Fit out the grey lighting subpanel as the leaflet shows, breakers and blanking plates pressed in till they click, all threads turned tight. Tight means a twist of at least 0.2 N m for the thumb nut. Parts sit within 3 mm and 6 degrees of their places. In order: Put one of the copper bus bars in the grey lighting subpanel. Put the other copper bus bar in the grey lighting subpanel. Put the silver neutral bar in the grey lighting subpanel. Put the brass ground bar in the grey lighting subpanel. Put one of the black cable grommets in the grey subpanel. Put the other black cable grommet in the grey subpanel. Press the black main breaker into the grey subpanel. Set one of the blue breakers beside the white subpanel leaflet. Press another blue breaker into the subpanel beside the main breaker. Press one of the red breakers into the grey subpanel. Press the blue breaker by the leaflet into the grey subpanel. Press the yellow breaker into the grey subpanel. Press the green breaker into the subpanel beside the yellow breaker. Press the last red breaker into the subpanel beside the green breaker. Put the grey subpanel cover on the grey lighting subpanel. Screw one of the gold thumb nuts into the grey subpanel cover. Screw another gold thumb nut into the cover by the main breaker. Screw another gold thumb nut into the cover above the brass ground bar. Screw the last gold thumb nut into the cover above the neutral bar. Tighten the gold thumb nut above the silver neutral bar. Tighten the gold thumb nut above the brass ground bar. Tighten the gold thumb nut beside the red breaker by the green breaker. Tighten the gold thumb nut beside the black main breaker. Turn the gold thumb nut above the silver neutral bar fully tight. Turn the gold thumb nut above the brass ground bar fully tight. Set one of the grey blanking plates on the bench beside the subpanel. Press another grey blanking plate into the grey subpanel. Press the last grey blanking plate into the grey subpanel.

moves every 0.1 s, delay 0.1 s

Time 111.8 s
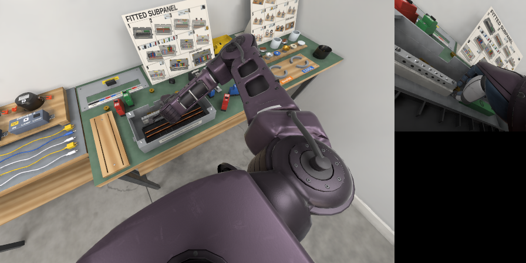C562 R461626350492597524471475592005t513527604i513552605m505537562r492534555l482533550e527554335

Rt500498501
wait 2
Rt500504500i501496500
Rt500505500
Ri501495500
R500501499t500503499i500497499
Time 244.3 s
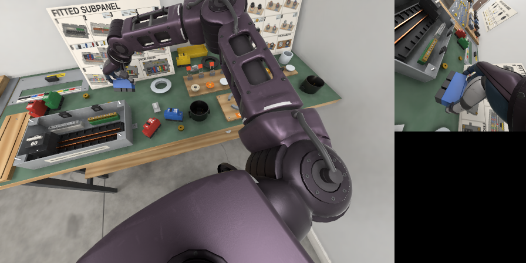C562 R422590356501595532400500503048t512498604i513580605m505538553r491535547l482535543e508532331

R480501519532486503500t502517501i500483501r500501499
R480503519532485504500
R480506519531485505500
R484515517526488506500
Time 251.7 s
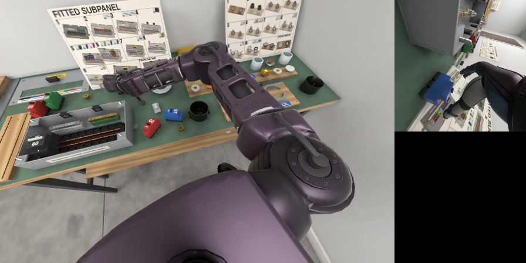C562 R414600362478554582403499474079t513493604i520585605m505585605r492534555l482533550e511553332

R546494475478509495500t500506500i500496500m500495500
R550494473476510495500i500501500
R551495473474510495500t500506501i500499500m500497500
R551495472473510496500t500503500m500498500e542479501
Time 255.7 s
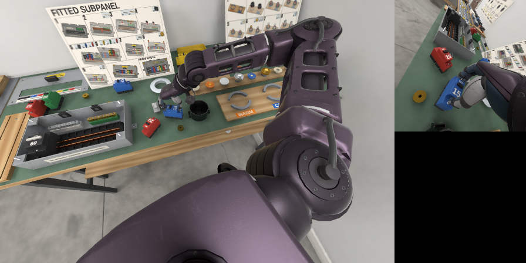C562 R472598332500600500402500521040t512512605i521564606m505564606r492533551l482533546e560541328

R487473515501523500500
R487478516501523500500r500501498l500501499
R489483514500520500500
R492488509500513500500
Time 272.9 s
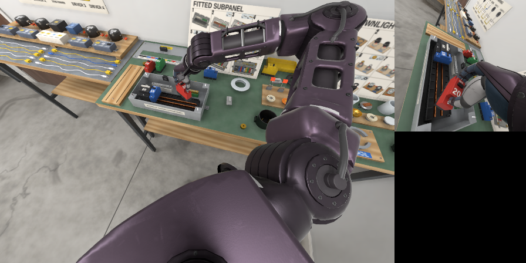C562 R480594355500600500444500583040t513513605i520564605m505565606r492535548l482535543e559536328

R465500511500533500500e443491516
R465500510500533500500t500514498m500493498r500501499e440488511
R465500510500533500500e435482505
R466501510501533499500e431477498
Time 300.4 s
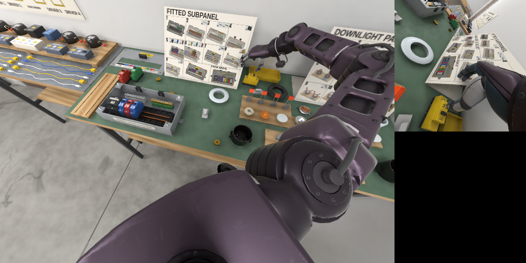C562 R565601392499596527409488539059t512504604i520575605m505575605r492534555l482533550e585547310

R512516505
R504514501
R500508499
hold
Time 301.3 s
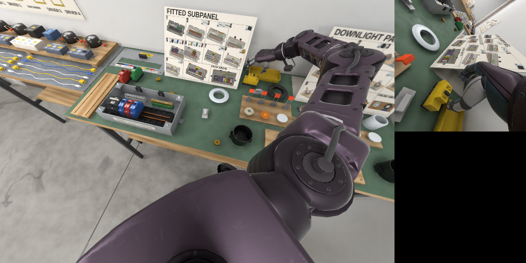C562 R570607394498596528407488534059t512504604i520575605m505575605r492534555l482533550e581550314

R500525499e492518506
R500519499e494517504
R500511499
R499503499
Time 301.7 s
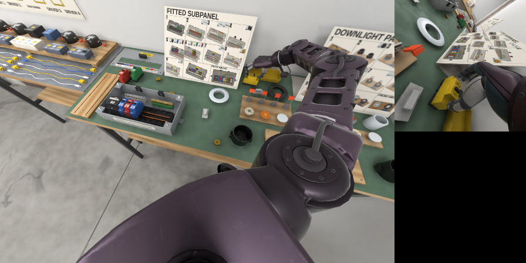C562 R570616394498596528407488534059t512504604i520575605m505575605r492534555l482533550e579556315

hold
hold
Rt501507500i500494500m500494500
Rt501513500i500488500m500488500
Rm500488500
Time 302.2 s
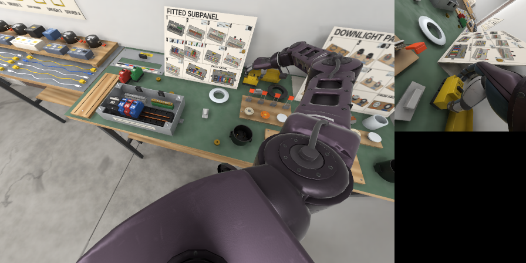C562 R570616394498596528407488534055t512505604i520572605m505572605r492534555l482533550e579556316

Rt501502500i500501500m500499500
Rt501508500i499500500m500499499r500500499l500500499
Rt502514499i499498499m500497498r500500497l500500498
Rt502516499i499495500m500494499l501500498
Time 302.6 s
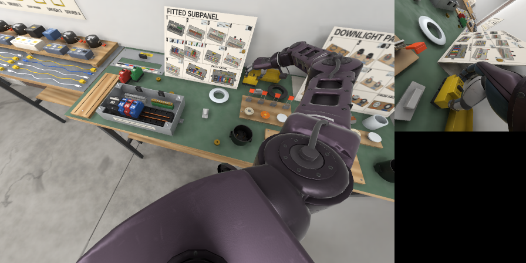C562 R570616394498596528407488534049t511508604i520569605m505570605r492534554l482533549e579556316

Ri499493500m500492499l501500498
R498498499r500500498l501501498
R499489496t502516498i500493499r500500498
R500477493i500494499r500500498l500500498
R503462483t501514498i500493499m500492499r500500498l500500498
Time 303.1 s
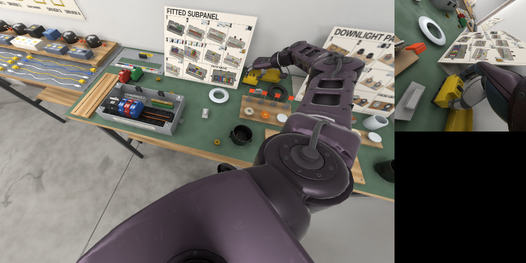C562 R571614393498596528407488534040t512514604i520566605m505566605r492534551l483534546e582553313

R504451474i499492499m500492498r500500498
R501446466500498500500r500500498l500500498
R492449465500494500500t501513498i499493499r500501498
R472464468500488499500
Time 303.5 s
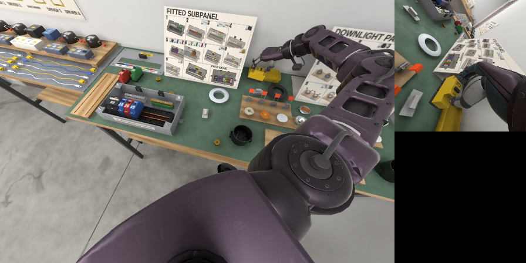C562 R571596384498596529406488533038t512514604i520566605m506563604r492534549l482534544e594548299

R452481472499482499500t501514498i500492499m499495500l500501499
R439495476499478499500
R437501479499477499500
R436502480499476499500i499492499r499501499
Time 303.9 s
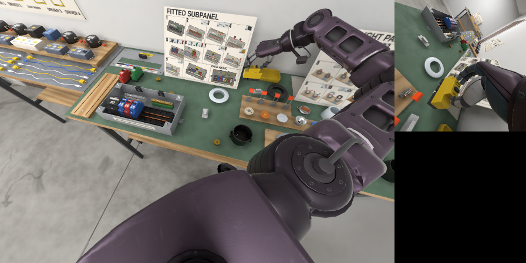C562 R553589373493596527401490509038t512514604i520566605m505563605r492535548l482535543e594547298

R436502480499476499500
R436503479500477499500
R437503479500477499500
R437502479500477499500t501512498i500491499m500493498
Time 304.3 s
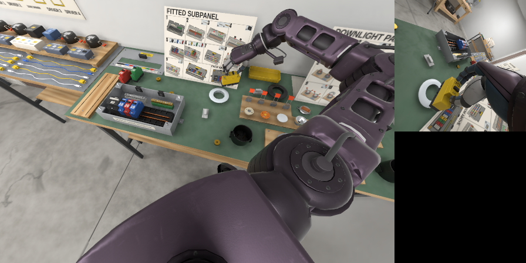C562 R527590365487596524403493477032t512518604i520564605m505560605r491536547l482535543e587547308

R437502480500477498500i499489498
R436503480501477498500e466499532
R437503480501478499500t502510498i498487498m500498500
R438502479501478499500t503508498i499490498
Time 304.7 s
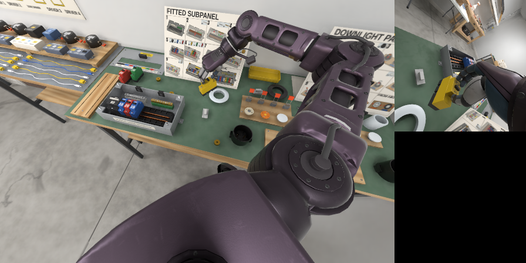C562 R502592357483597519415495447029t511519604i520565606m505555603r491536547l482535543e574547320

R438502479501477499500t503506499i499491499m500501501e452499528
R437502479501477499500t503504500i499493499m500502501e447498526
R437502479501477499500t502503500m500503501r500500501l500500501e443498522
R438502479501478499500t501503500i499494499m500503500r500500502e438501518
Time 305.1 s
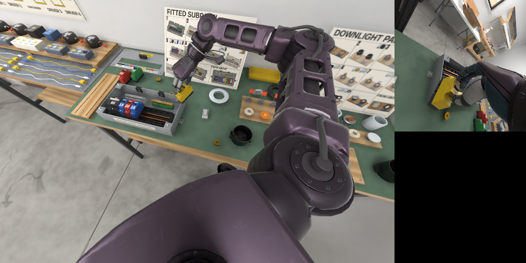C562 R477593350479597514436497423030t513518604i520564606m505556604r491536547l482535543e552547331

R438502480502478500500t501503499i499495499r500499503l501499502e435502513
R439504480502478500500t501502499m500502500r500499503l501499503e433503507
R443507480502480500500r500499503e433502502
R459519485501485500500t500508499i500494499m500499500e449507498
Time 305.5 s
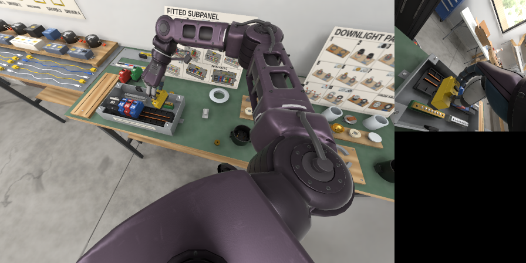C562 R452594342476597509463499407033t513516604i520563605m505559604r491535550l482534546e525548335

R478529492501492500500t500513498i500492499m500496499r500500499l500500499e473514496
R493529497t501515497i500491499m500495499e490516497
R499521498r500500498e496511499
R500511499t502510498m500499500r500501498l500501498
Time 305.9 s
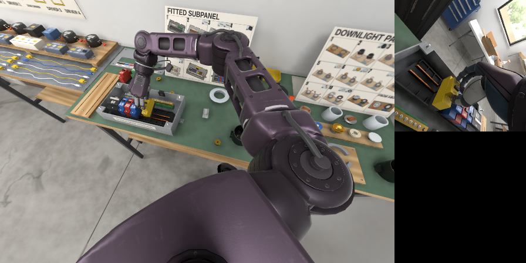C562 R444605339476597507473500404028t512519604i521565606m505555604r491534550l482534545e517553334

R500504499t503506499i499491498m500502500r500501498
Rt503504500i499493499m500503501
Rt504502500l501500500
Rm500502501r500500501l501500501
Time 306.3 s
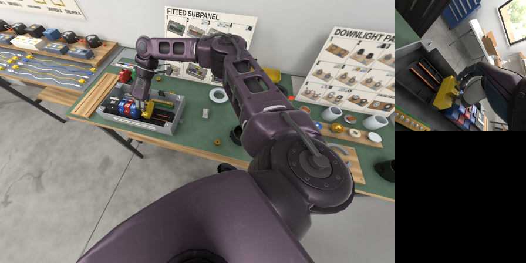C562 R443606339475597507473500404030t511518604i520564605m505557604r491535548l482535544e517553334

Rr500500502l501499502
Rt503506499
Rt503508499
Rt503509499m500499500
Rt503510498i499494499m500498499r500500499l500501499
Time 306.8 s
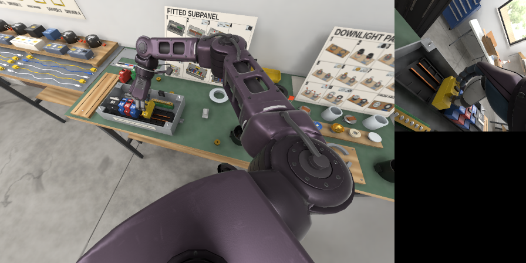C562 R443606339475597507473500404032t512516604i520563605m505558605r491535550l482534546e517553334

Rt503511498i499493499r500500498
Rt501505500i500496500m500499500r500500499l500500499
Rt500499500i500499500m500501501r500500501l500499501
Rt500497500i500501500m500504501
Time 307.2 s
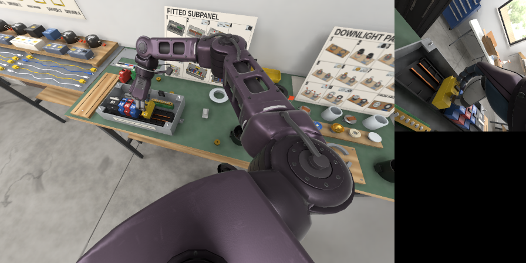C562 R443606339475597507473500404031t512517604i519564606m505556604r492535549l482534545e517553334

Rt500495500i500504500m500506501
Rt500489500i501511500m500516501r500500501l500500501
Rt500489500i501515499m500521500r500500502l500500501
Ri501514499m501521500r500500502l500500501
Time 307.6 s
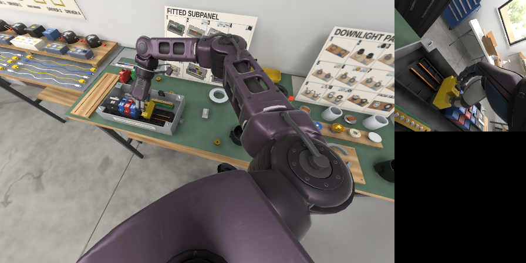C562 R443606339475597507473500404045t512510605i519569606m505565605r492535551l482533546e517553334

Rt501495500i501511499m501511499l500500501
Rt500498500m501500500r500500502l500500501
Rm500495501l500500501
Rt500501500i500499500l500500501
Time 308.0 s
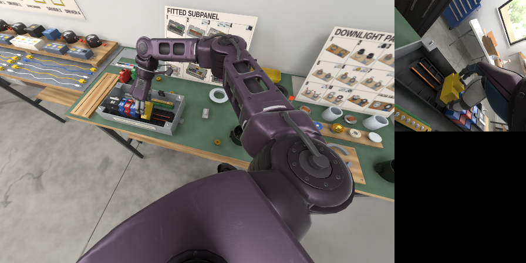C562 R443606339475597507473500404065t512503604i520583604m506579604r492535553l481533547e517553334

R501500500t500501500i500497501m500496501r500500501l501500501
R501499501i500493501m500499500l501500501
R500499501i500493501r500499501l501500501
R500499502l500500501
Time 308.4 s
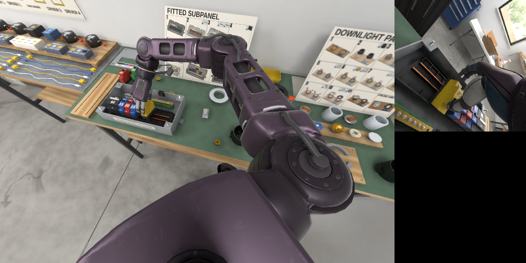C562 R444606340476597507473500404060t512504604i520578605m505574605r492535554l482533548e517553334

R500500502
R501500502r500499501l500500501
R501499502
R501499503
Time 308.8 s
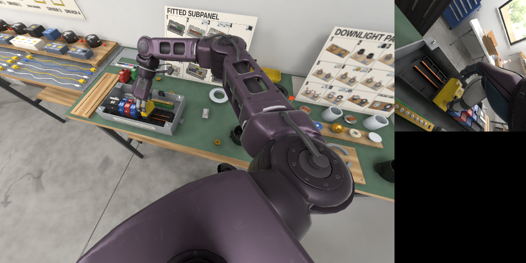C562 R444607341476597507473500404058t512504604i520575606m505575605r492534555l482533550e517554334

R500499503
R500500501
hold
hold
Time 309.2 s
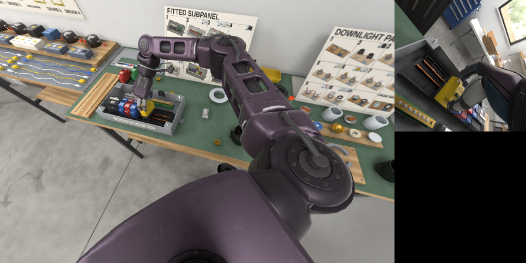C562 R444606342476597507473500404058t512504604i520575606m505575605r492533556l482533550e517554334

R500499499
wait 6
R500500498
hold
hold
hold
R500488500500501500500
R499479502501505500500
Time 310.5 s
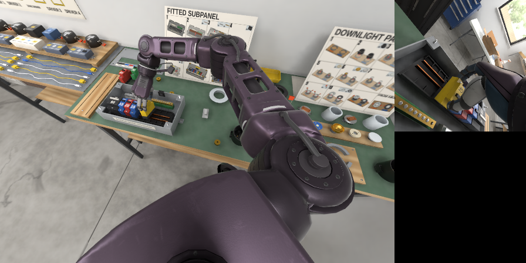C562 R445605342476597507472500404058t512504604i520575606m505575605r492533556l482533550e517553334

R496481507502515498500
R494492512502524496500
R492500516502530495500
R492504517502532496500e505489501
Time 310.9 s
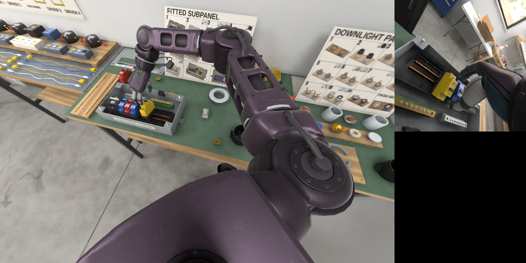C562 R443601348483597515446504416058t512504604i520575606m505575605r492533556l482533550e519549334

R492505517502533495500
R492505517502533495500
R492506517501533495500
R492505518500532496500
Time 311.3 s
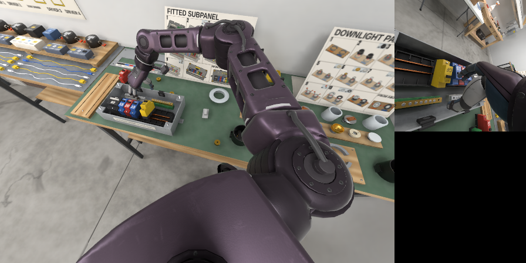C562 R440604355499598521415510449058t512504604i520575606m505575605r492533556l482533550e518545334

R493504515500526496500e488491498
R494503511500520497500e488491498
R496502505500512498500
R499500501
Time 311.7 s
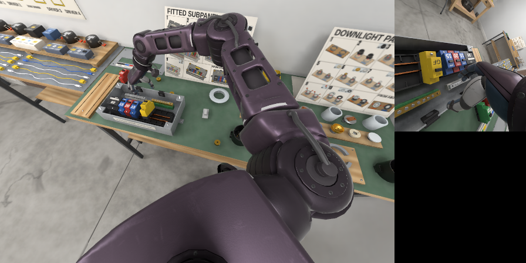C562 R439606360509598519404514475058t512504604i520575606m505575605r492533556l482533550e515543333

hold
R500499499
hold
B500502498
B501506494
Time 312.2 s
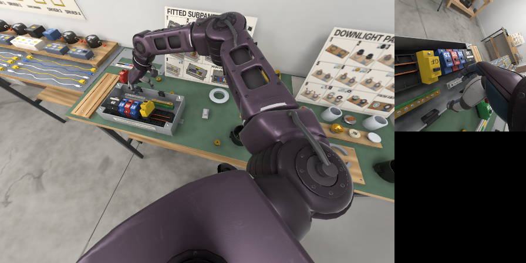C562 R439606360510598519404514476058t512504604i520575606m505575605r492533556l482533550e514543333

B501513487
B502521480
B503529473
B504535466
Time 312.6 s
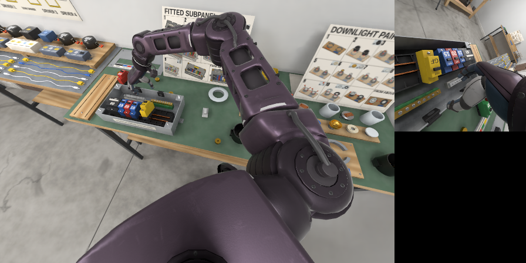C562 R438606360510598519404514476058t512504604i520575606m505575605r492533556l482533550e513543332

B505542459
B506548454
B507553449
B508557444
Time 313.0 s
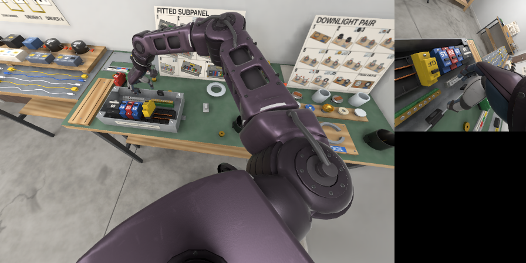C562 R438606360510598519404514476058t512504604i520575606m505575605r492533556l482533550e513543332

B509562439
B509566435
B510569432
B510572429
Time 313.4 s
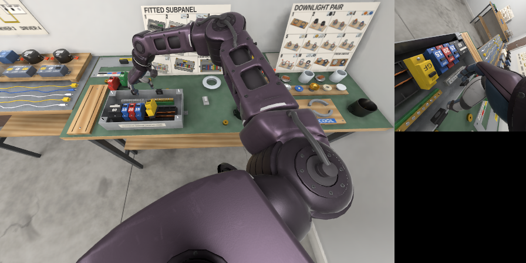C562 R438606360510598519404514476058t512504604i520575606m505575605r492533556l482533550e513543332

B511573429
B511575427
B511574428
B511574427
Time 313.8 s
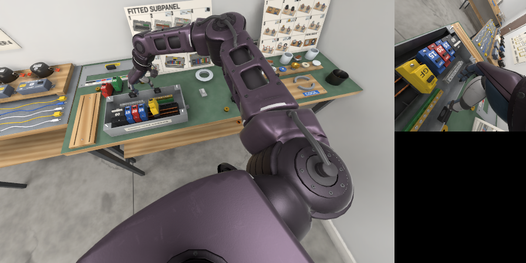C562 R439605361510598519404514476058t512504604i520575606m505575605r492533556l482533550e514543332

B511573429
B511570431
B510567434
B509565436
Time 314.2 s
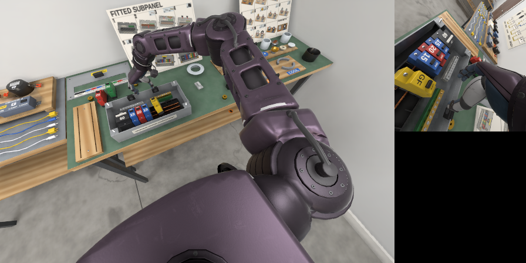C562 R439605361510598519404514476058t512504604i520575606m505575605r492533556l482533550e514543332

B508562440
B507556446
B507551450
B506545456
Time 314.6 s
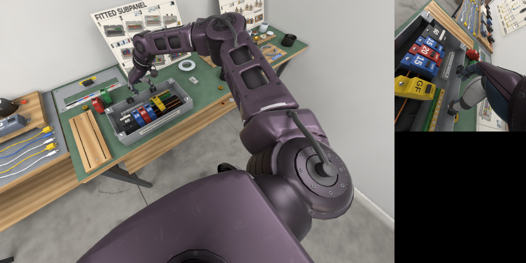C562 R439605361510598519404514476058t512504604i520575606m505575605r492533556l482533550e514543333

B505539461
B503533468
B503526475
B502519482
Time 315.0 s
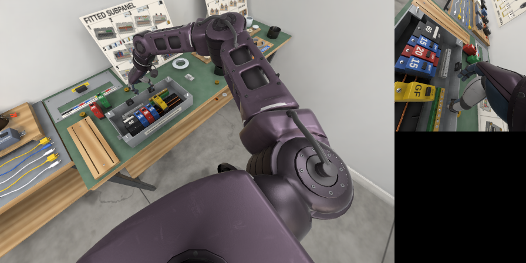C562 R439606361510598519404514476058t512504604i520575606m505575605r492533556l482533550e515543333

B501512489
hold
hold
hold
